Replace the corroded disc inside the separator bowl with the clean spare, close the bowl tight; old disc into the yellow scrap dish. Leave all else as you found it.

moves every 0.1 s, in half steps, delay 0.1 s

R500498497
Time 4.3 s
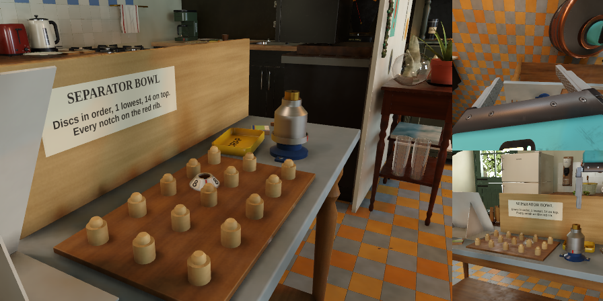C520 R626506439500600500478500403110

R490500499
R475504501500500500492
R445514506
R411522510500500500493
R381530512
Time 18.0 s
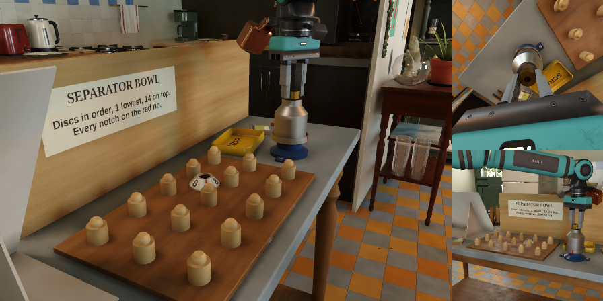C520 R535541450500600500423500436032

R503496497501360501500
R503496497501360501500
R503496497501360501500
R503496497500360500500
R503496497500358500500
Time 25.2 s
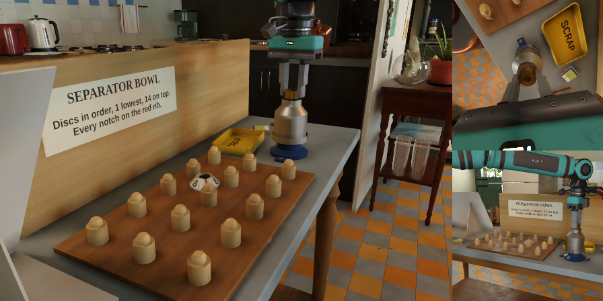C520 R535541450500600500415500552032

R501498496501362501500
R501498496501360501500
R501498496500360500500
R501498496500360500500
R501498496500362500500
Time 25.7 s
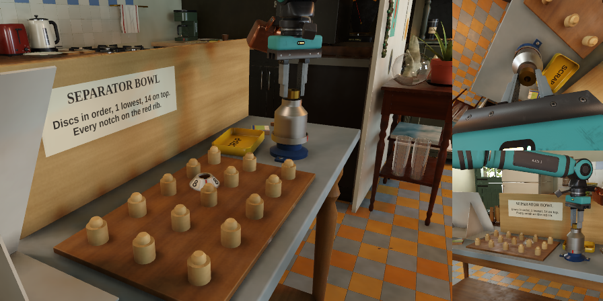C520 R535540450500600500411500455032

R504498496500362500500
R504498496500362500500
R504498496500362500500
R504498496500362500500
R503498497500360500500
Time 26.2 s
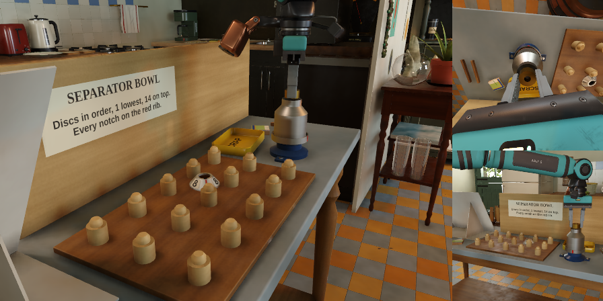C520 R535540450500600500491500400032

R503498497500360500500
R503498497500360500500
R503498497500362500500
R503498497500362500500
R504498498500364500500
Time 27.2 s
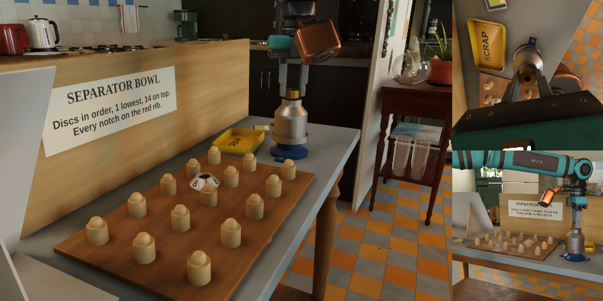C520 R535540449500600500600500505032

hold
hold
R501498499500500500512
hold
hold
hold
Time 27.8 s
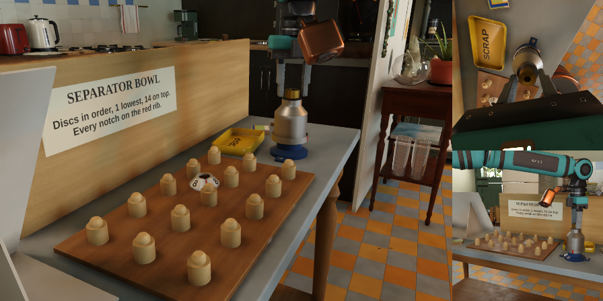C520 R535540450500600500600500508044

R503496497500504500500
R503496497500518500500
R503496497500538500500
R501498499501574501500
R501498499501604501500
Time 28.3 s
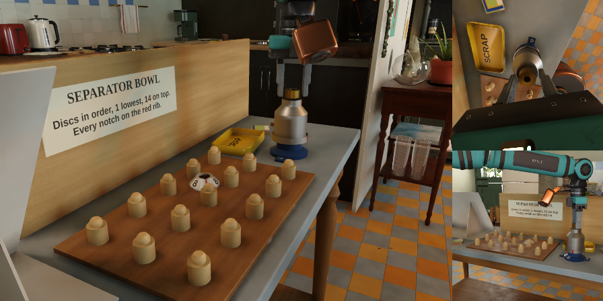C520 R535540449500600500600500495044

R501498499500626500500
R501496499500634500500
R500496497500638500500
R501496496500638500500
R501498496501638501500
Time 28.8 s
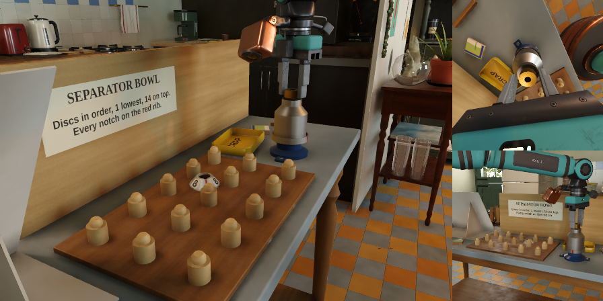C520 R535540450500600500548500412044

R503498497501638501500
R501498499501640501500
R501496499501640501500
R501496499500640500500
R503496497500638500500
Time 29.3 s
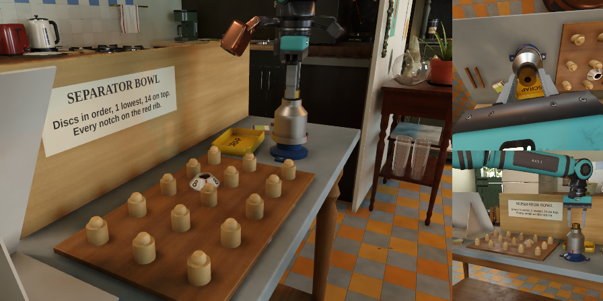C520 R535540450500600500450500413044

R503498497500638500500
R500498497500638500500
R500498497500638500500
R500496497501638499500
R503496497501640499500
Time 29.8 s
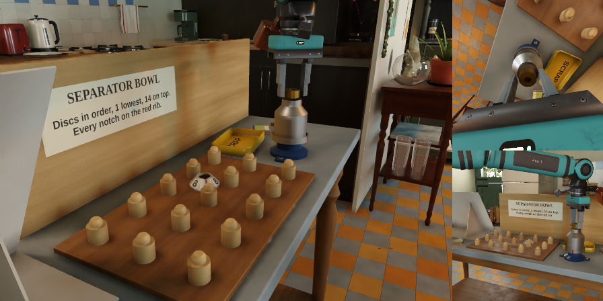C520 R535540450500600499400500496044

R503496497501640499500
R501498499500640500500
R501498499500638500500
R501498499500638500500
R500498497500638500500
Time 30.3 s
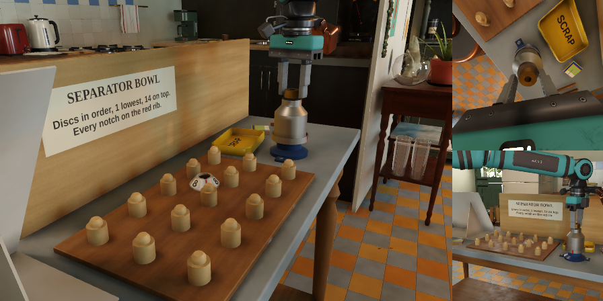C520 R535540450500600500436500577044

R500496497500638500500
R500498497500638500500
R501496499499638499500
R501498499497638500500
R501498499499632501500
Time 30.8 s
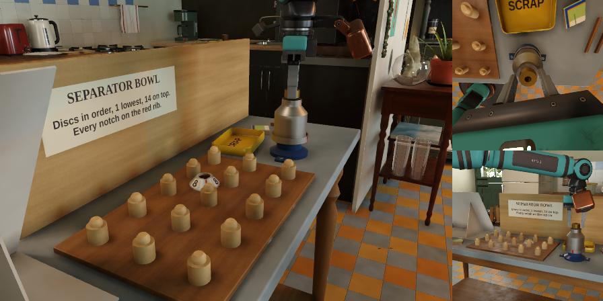C520 R535540449500600500541500591044

R503498497500608500500
R503496497500576500500
R501496499500544500500
R501498499499520501460
R501498499500506500460
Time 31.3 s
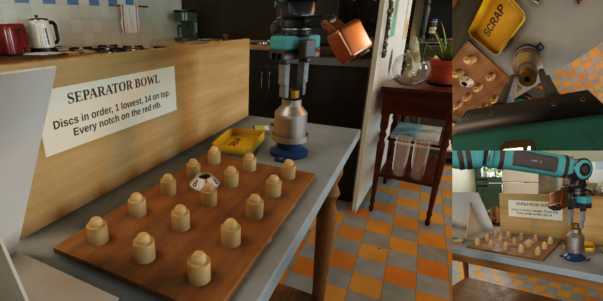C520 R535540450500600500582500557044

R503498497500500500462
hold
R503496497500496500500
R503496497500484500500
R503496497500464500500
R503496497500430500500
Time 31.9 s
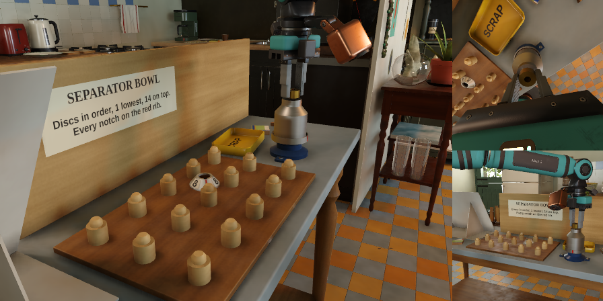C520 R535540450500600500580500560032

R503496497500398500500
R503496497500376500500
R503496497500364500500
R503496497500360500500
R503496497500360500500
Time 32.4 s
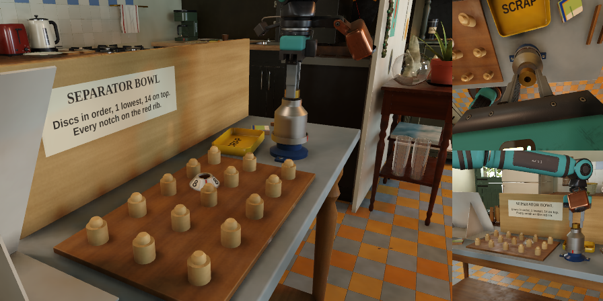C520 R535540450500600500515500599032

R503496497500360500500
R503496497500360500500
R503496497500360500500
R503496497501360501500
R503496497501360501500
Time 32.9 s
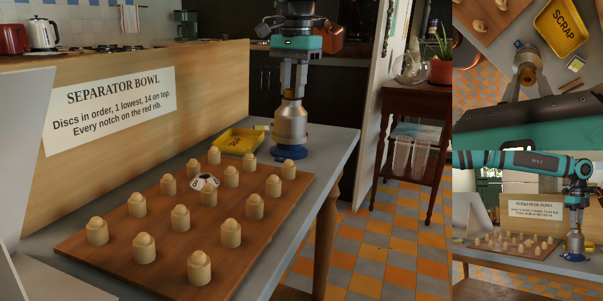C520 R535540450500600500431500572032

R503496497501360501500
R503496497501358501500
R503496497501358501500
R503496497501358501500
R503496497501360501500
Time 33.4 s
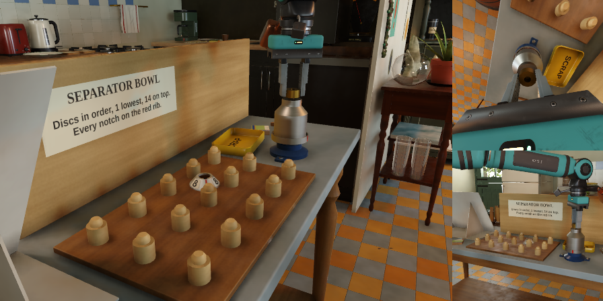C520 R535540450500600500405500469032

R503496497500360500500
R503496497500360500500
R503496497500360500500
R503496497500360500500
R503496497500360500500
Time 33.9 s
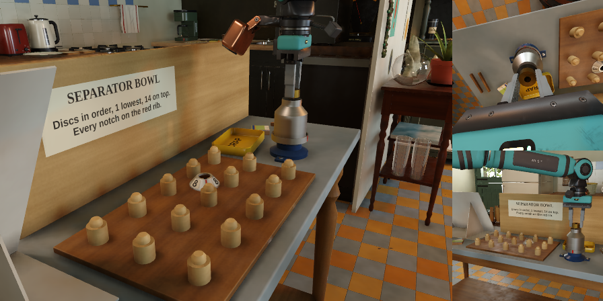C520 R535540450500600500466500406032

R503496497500360500500
R503496497500360500500
R503496497500358500500
R503498497500358500500
R503498497500360500500
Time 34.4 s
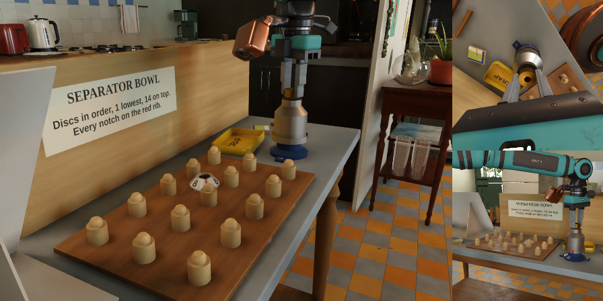C520 R535540450500600500562500422032

R503498497500366500500
R503498497500390500500
R503498497500420500500
R503498497500452500500
hold
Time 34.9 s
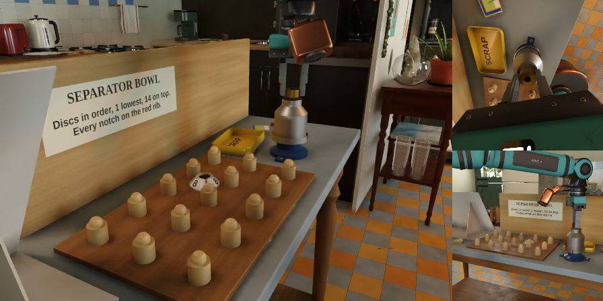C520 R535540449500600500600500498032

hold
hold
hold
R503498497500500500512
hold
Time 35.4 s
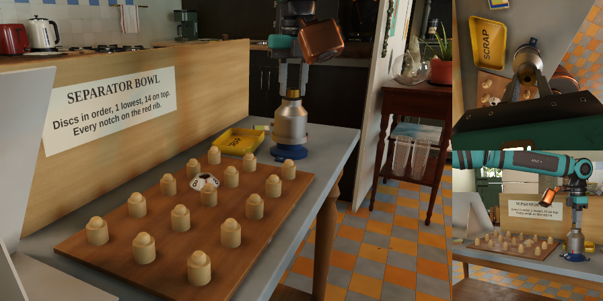C520 R535540449500600500600500508032

hold
hold
R500496497500502500500
R501496499500514500500
R501496499500532500500
R501498499500566500500
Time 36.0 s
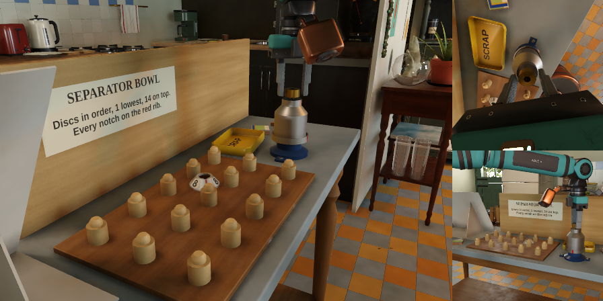C520 R535540449500600500600500506044

R500498497500600500500
R500498497500624500500
R503496497501634501500
R503496497501636501500
R503496497501638501500
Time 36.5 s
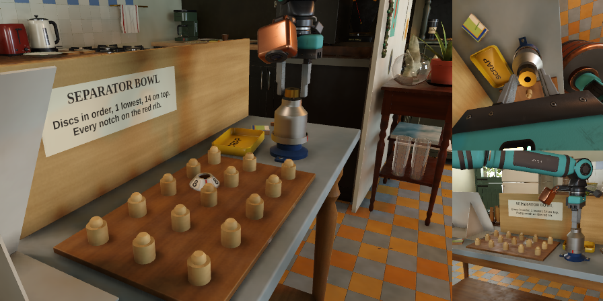C520 R535540450500600500581500441044

R501498499500638500500
R501498499500640500500
R501498499501640501500
R501496496501640501500
R501496496501638501500
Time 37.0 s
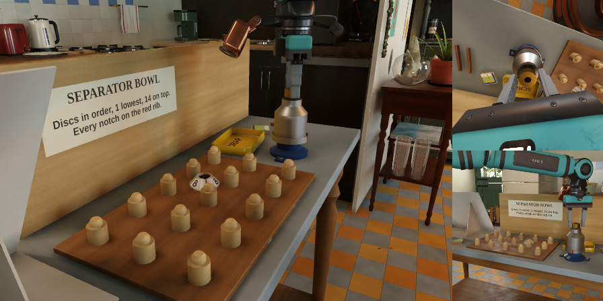C520 R535540450500600500493500400044

R500496497500638500500
R501498499500638500500
R501498499500638500500
R503498497500638500500
R503496497501638499500
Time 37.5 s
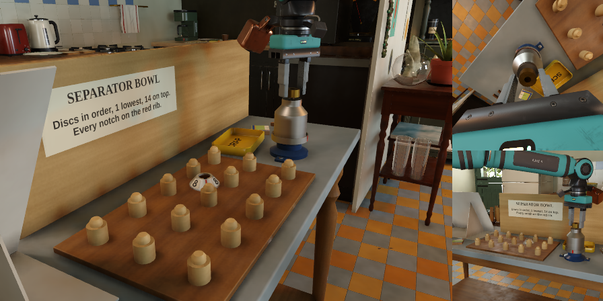C520 R535540450500600499411500454044

R501496499501640499500
R500496497501640499500
R500498497500640500500
R500498497500638500500
R501498499500638500500
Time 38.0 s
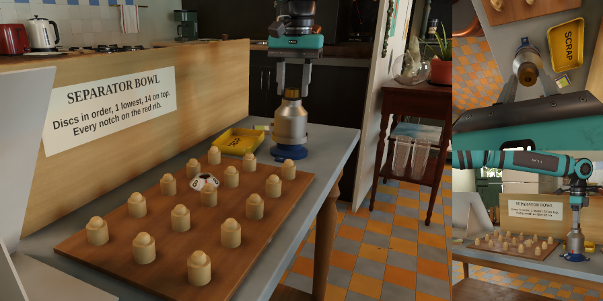C520 R535540449500600500420500560044

R501498499500638500500
R501496499500638500500
R501496499500638500500
R501496499499638499500
R501498499499638499500
